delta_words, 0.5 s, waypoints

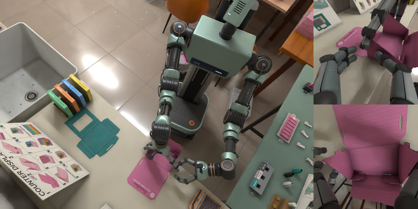R 145 993 202, 13 96 -26, -74 27 61, 126, tips 0 -98 130, 12 97 132, -12 97 132. L 225 984 143, -91 42 2, 9 15 98, 40, tips 0 29 146, 12 -28 147, -12 -28 147. Base. Camera 1039, 11 89 45, 99 -12 0

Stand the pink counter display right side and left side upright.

R left 1 down 6 away 1 tipaway 1 tipleft 2i500502499m500501499 L up 1 away 1 open 1t500500500i500500500m500500500 B500500500
